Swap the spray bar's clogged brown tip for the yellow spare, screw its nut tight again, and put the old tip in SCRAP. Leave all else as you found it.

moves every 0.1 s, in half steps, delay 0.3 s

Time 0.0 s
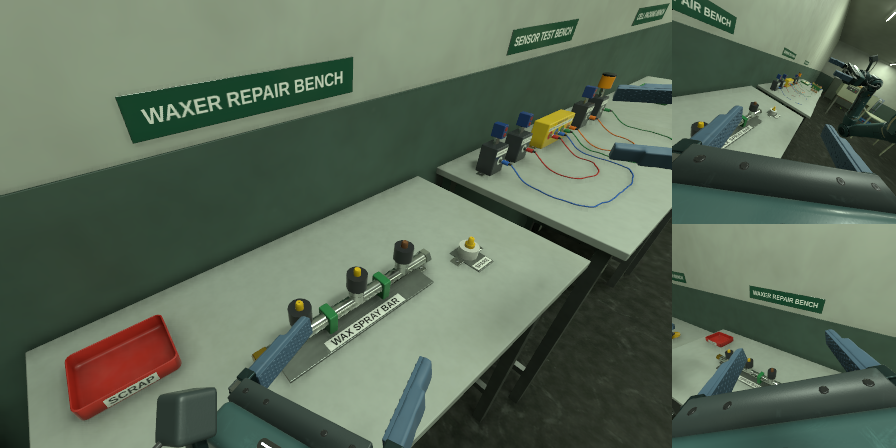C537 R592538361413507548543466583110e667605329 L505567296551507586585480451110e502617203

hold
B505502497
B517506488
B533511478
B544514471
B545514471
B536512476
B520507487
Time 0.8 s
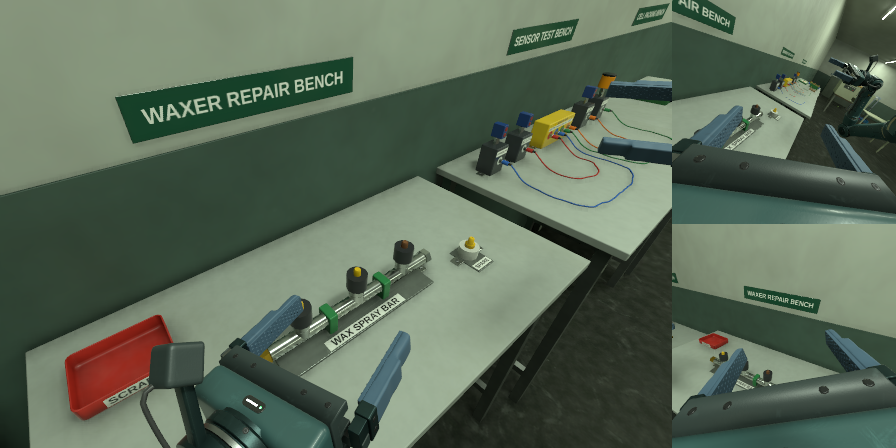C537 R589538368415507553548465581110e663605332 L498567308556507583582480447110e490617215

hold
hold
hold
hold
hold
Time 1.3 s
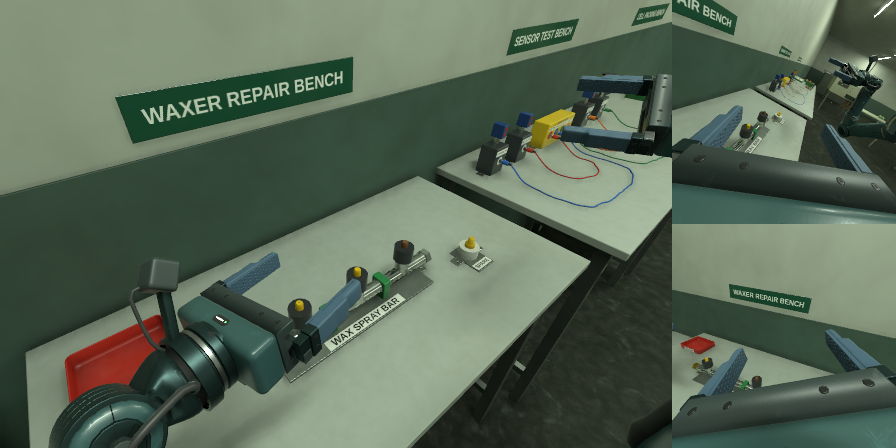C537 R587538375418507557551465579110e659605336 L493567319559507580579480443110e481617226

hold
R497504500497500500460
R484524505484502495460
R465546509466504489460
R450566512452506483463
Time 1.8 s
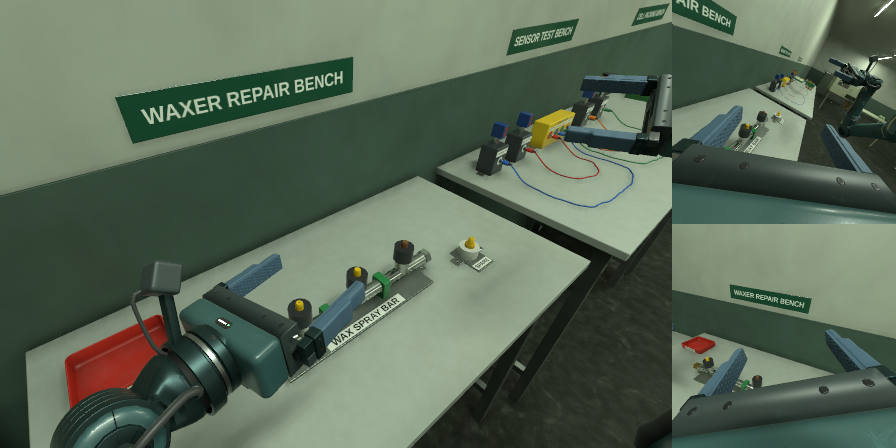C537 R587539375418507556551466579110e659605335 L494567318559507580580480443110e481617226

R443576514446508481500
R443580514445512480500e468466544
R443580514445516480500e450474545
R443578511445518480500e437478542
R443578511446522478500e429482536
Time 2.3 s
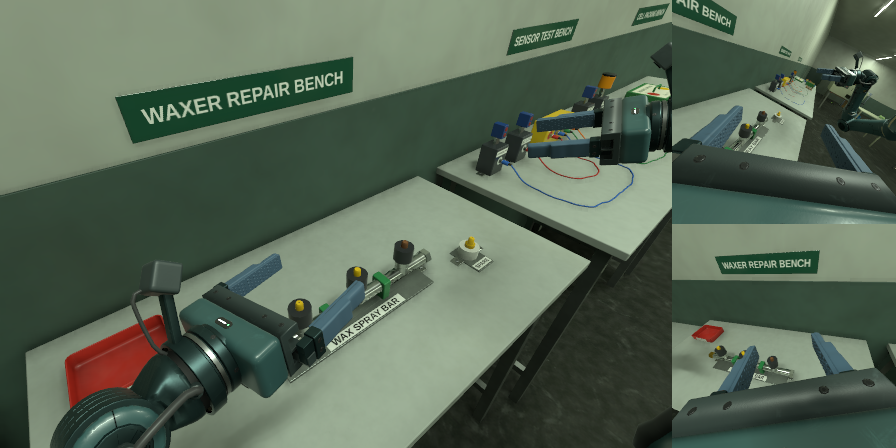C537 R576553378423536553553489584070e659598342 L493567318559507580580480443110e481617226

R444578510450524476500e431476533
R444576510451526475500e449462533
R447576509453528473500e457448535
R447574509455530473500e453446532
R448574508457532471500e443448527
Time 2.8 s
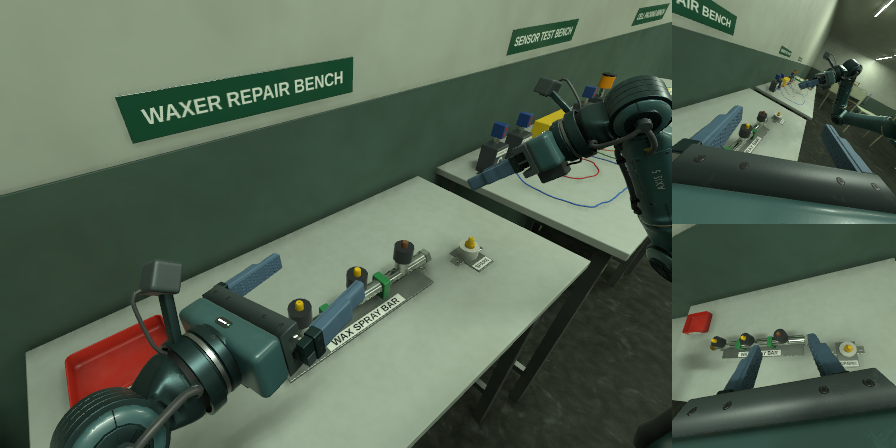C537 R560576381446575538571517568064e640590354 L493567318559507580580480443110e481617226

R450572509461534469500e434448522
R450568509463534469500e425448518
R449562511468532470500e414456509
R449554511472530471500e406462500
R450546509478528473500e407462493
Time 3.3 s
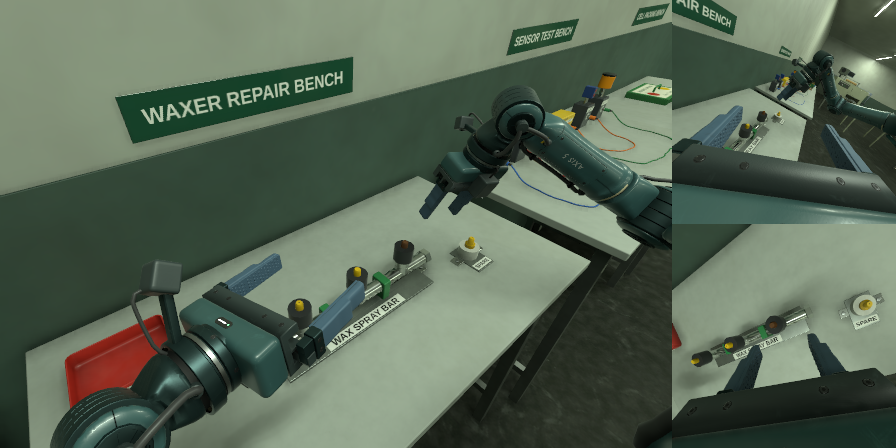C537 R548593384474595519590517540064e629579360 L493567318559507580580480443110e481617226

R461532508485520481500e427472489
R475520506491512488500
R489510504496506495500
R495506504500504497500
R497502500
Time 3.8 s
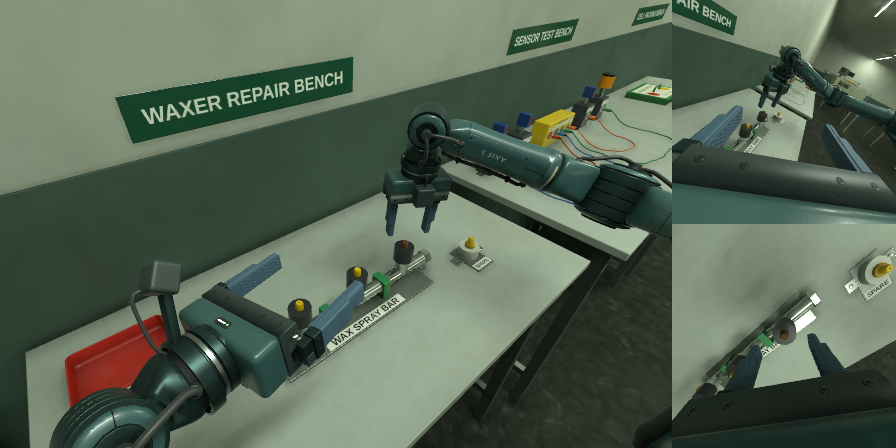C537 R536604386498600501599502515064e606568360 L493567318559507580580480443110e481617226

hold
hold
hold
R503516500500500500488
R506534499
R507550501
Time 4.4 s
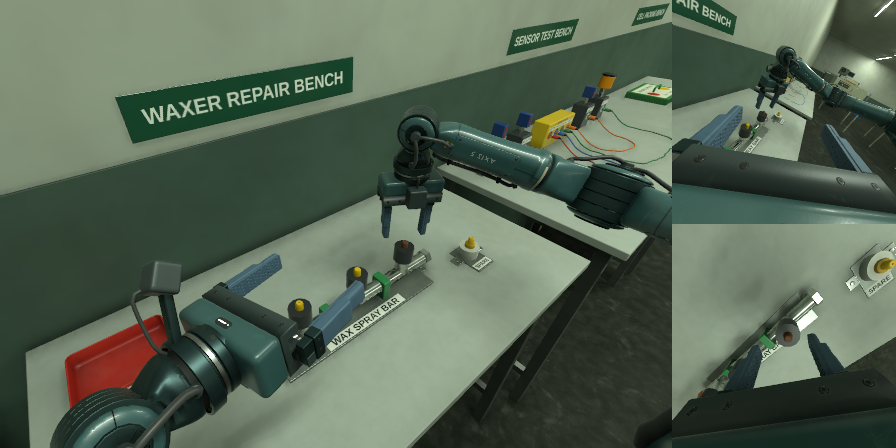C537 R535605387500600501599500512064e602568359 L493567318559507580580480443110e482617226

R507556501
R504548498
R501538498
R500524500
R500516500500500500460
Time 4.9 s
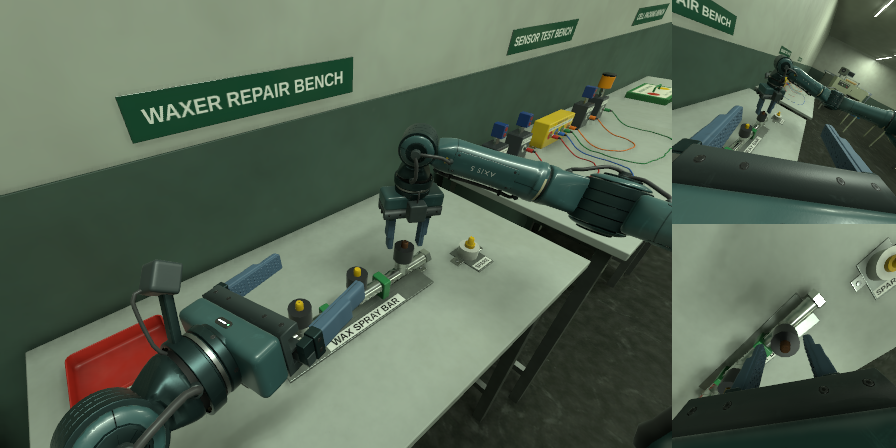C537 R536614387500600501599500512052e604572358 L493567318559507580580480443110e481617226

R500506500500500500460
R500502500500498500460
R500500500500498500460
R500500500500490500490
R500498500499456502490
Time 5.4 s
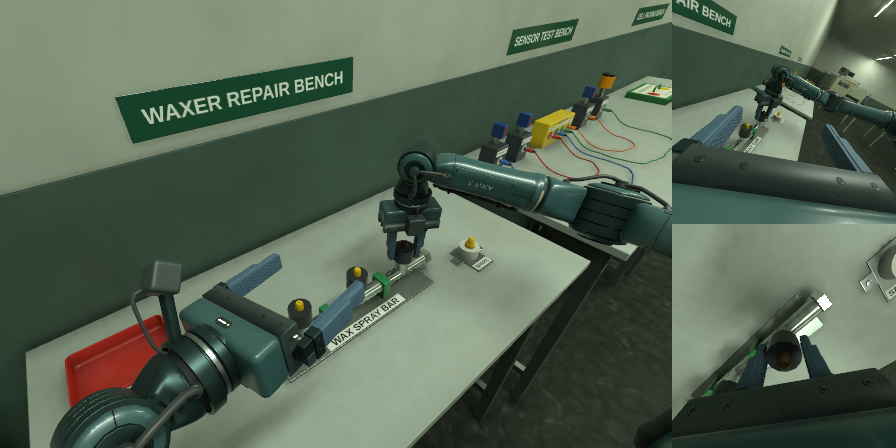C537 R536620387500600501599500512041e605575358 L493567318559507580580480443110e481617226

R500498500499416502490
R500496500499394502500
R500496500499388502500
R500494500499388502500
R500494500499388502500
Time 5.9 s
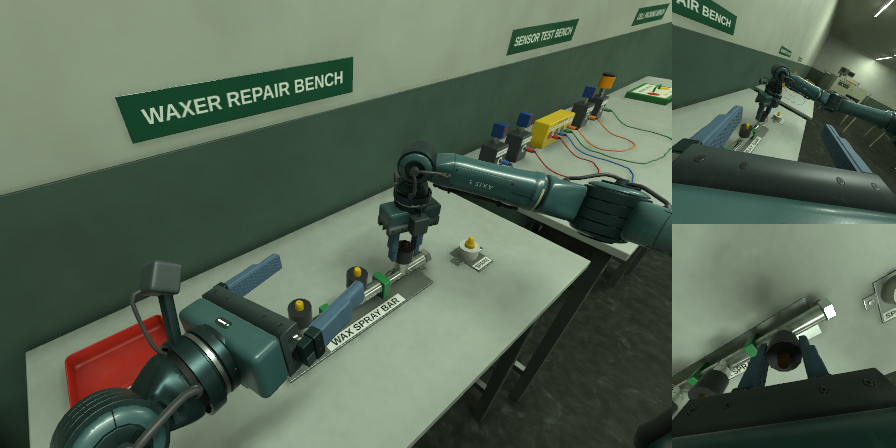C537 R536620387500600500591500542041e605574358 L493567318559507580580480443110e481617226

R500494500499386502500
R500494500499386502500
R500494500499388502500
R500494500499388502500
R500494500499386502500
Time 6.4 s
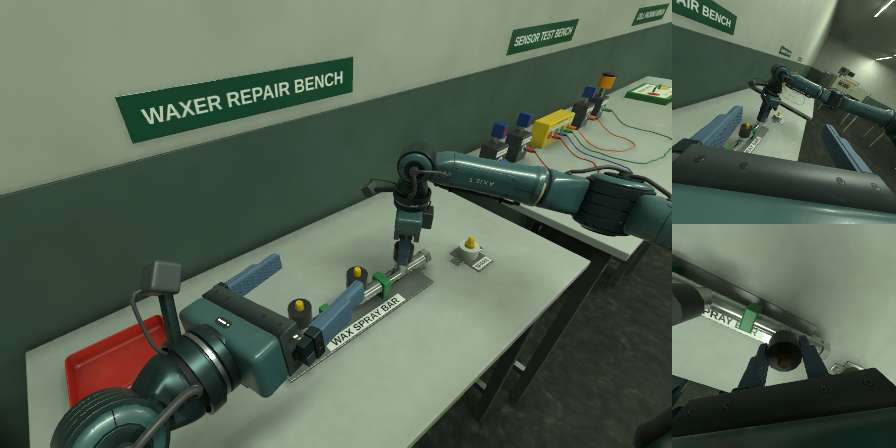C537 R536620387501600501513499599041e606571359 L493567319559507580580480443110e481617226

R500494500498386503500
R500494500498386503500
R500494500499386502500
R500494500499388502500
R500494500499388502500
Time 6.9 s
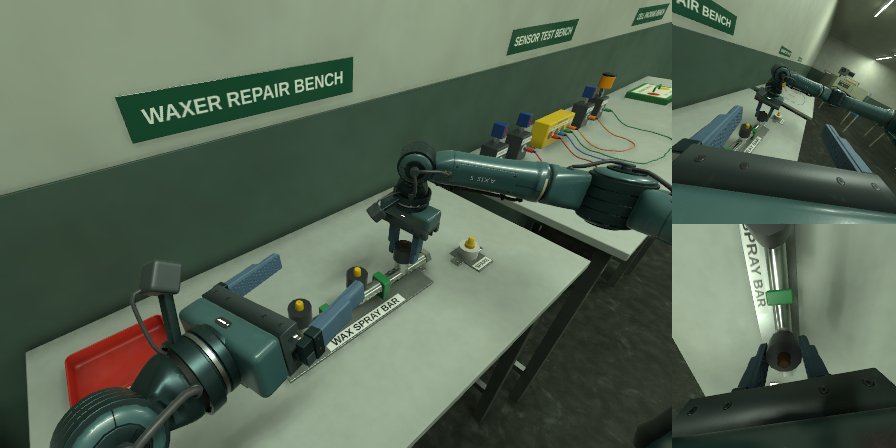C537 R536620387500600501417500556041e606568360 L493567319559507580580480443110e481617226

R500494500499388502500e500500500
R500494500499386502500
R500494500499386502500
R500494500499394502500
R500494500499432502500
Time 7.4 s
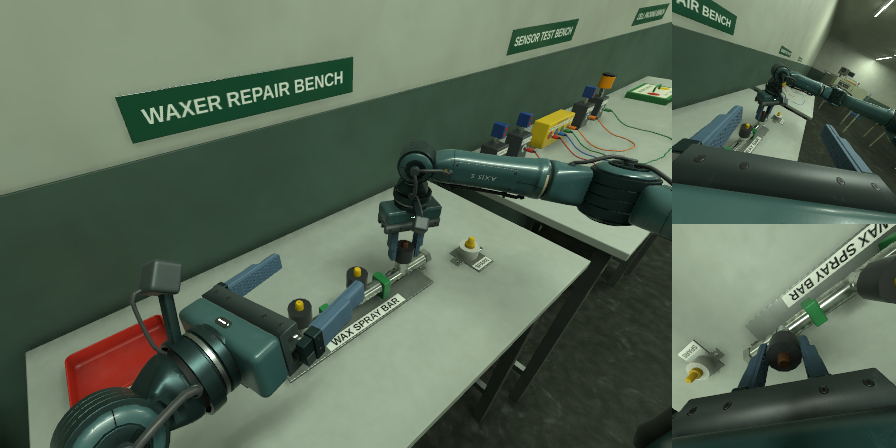C537 R536620387500600501408501460041e606568360 L493567319559507580580480443110e481617226

hold
hold
hold
R500500500500500500500
hold
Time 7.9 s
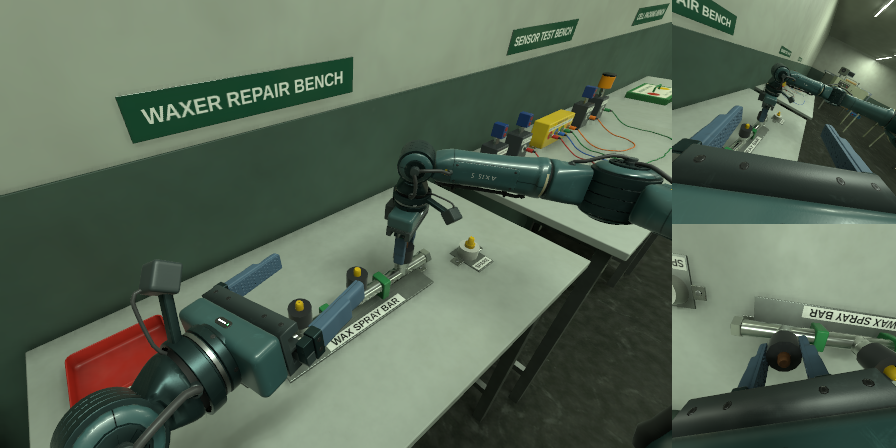C537 R536620387501600501448501415041e606567360 L493567319559507580580480443110e481617226

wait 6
R500498500499500502510
R500496500499508502508
R501498498497544500500
R501500498498584499500
R500502500498604499500
R500502500501610498500
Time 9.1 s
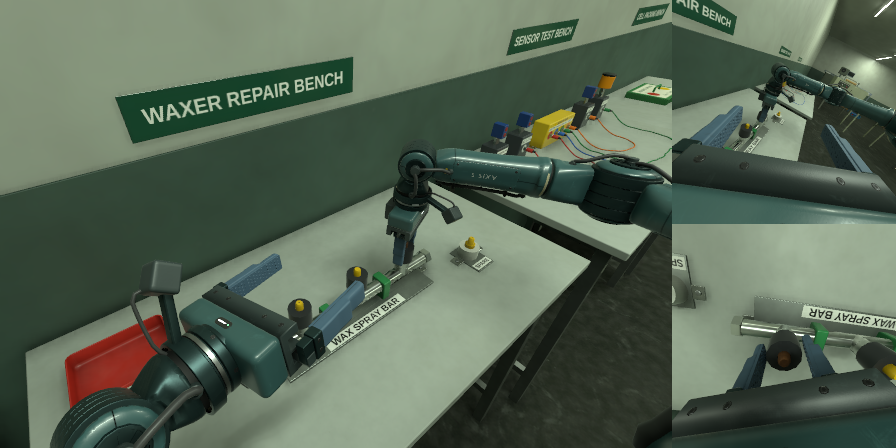C537 R536619387500600500444500417049e606567360 L493567318559507580580480443110e481617226

R500504500501612498500
R498502499500610500500
R500502500500610500500
R500500500498610499500
R500500500498612499500
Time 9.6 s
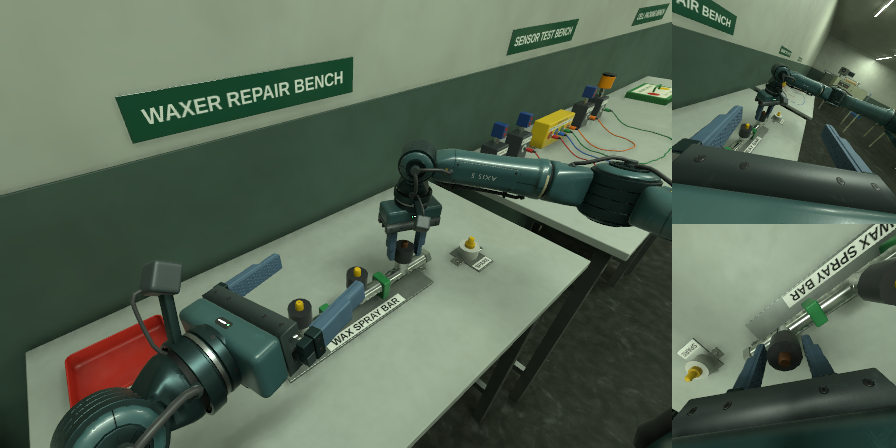C537 R537620387500600500401500487049e606568360 L493567318559507580580480443110e481617226

R500500500501612498500
R500500500501610498500
R500500500500610500500
R500500500500612500500e497514498
R500500500498610499500
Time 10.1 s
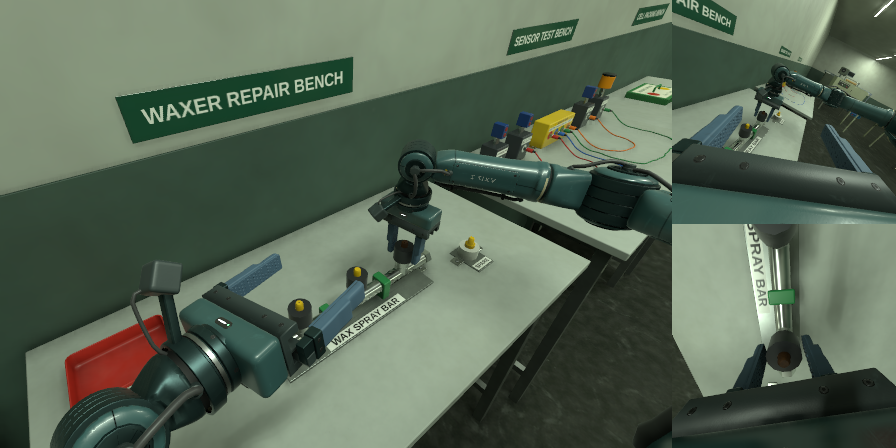C537 R537620387500600500435500576049e606569359 L493567318559507580580480443110e481617226

R500500500498610499500
R500500500501610498500
R500500500501612498500
R500500500500610500500
R500500500500610500500
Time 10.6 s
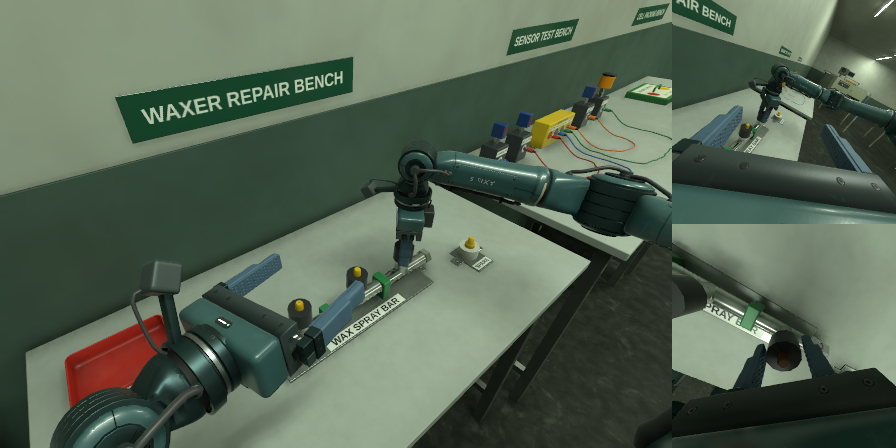C537 R537620387500600500537500593049e606572359 L493567318559507580580480443110e481617226

R500500500500612497500
R500498500498612499500
R500500500500610500500
R502500501500610500500
R500500500498610499500e492516494
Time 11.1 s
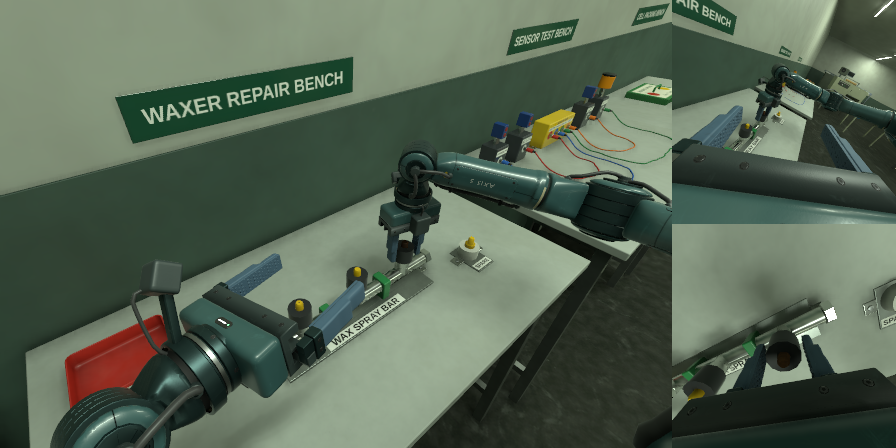C537 R536620387500600500595500530049e605574358 L494567318559507580580480443110e481617226

R499500502500612497500
R498502499500604497460
R500500500500566500460
R502500501500524500460
R502500501500502500460
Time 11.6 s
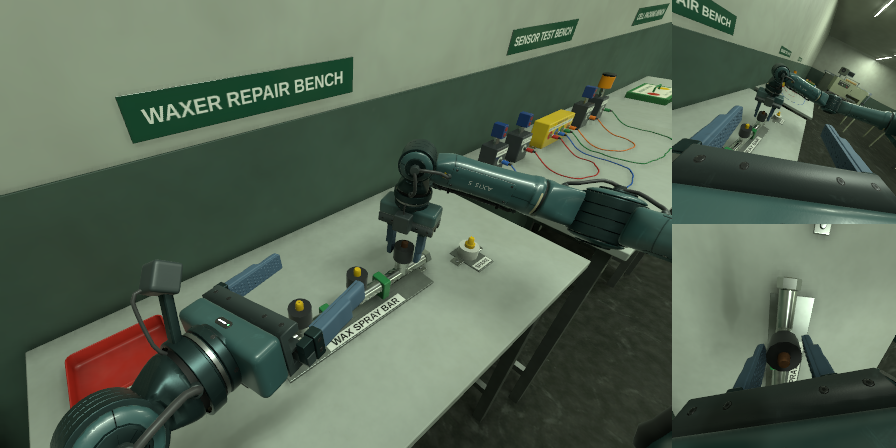C537 R536620387500600500571500429049e604578357 L493567318559507580580480443110e481617226

R502500501500492500490
R502498501500456500490
R502498501500416500490
R500496500502394501500
R500496500502390501500
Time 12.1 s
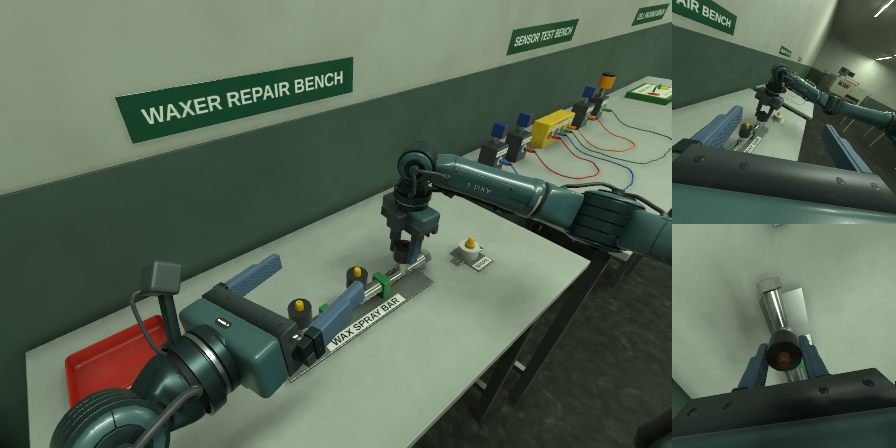C537 R536620387500600500557500418041e604578357 L493567318559507580580480443110e481617226

R500494500500388503500
R500494500500388503500
R500494500500388503500
R500494500500388503500
R500494500499388504500
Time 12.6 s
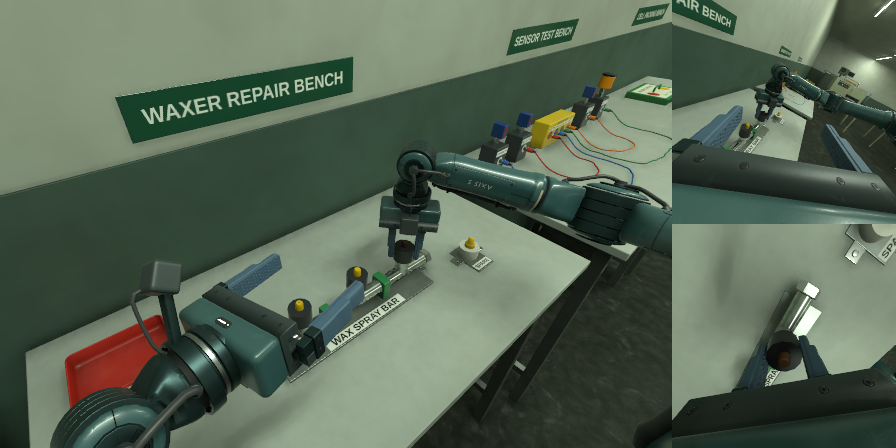C537 R536620387501600500600499491041e605575358 L493567319559507580580480443110e481617226

R500494500499388504500
R500494500498388503500
R500494500498388503500
R500494500498388503500
R500494500498388503500
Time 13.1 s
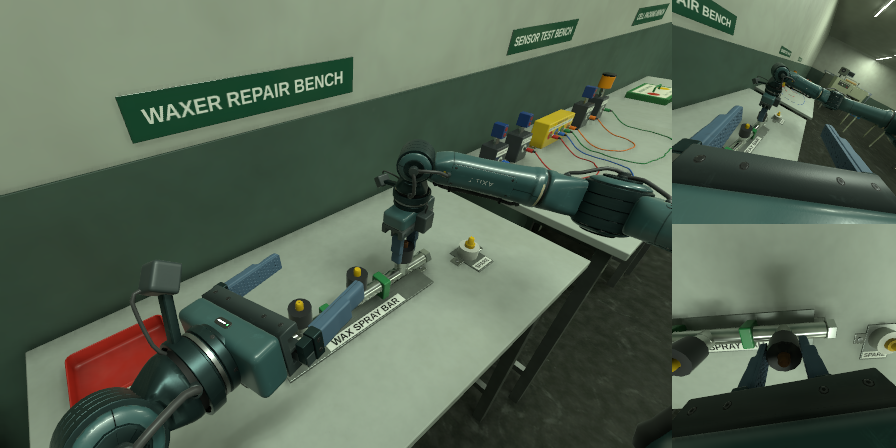C537 R536620387501600501554499584041e605571359 L493567319559507580580480443110e481617226

R500494500496388502500
R500494500496388502500e503498500
R501494498496388502500
R501496498496388502500
R501496498497388500500
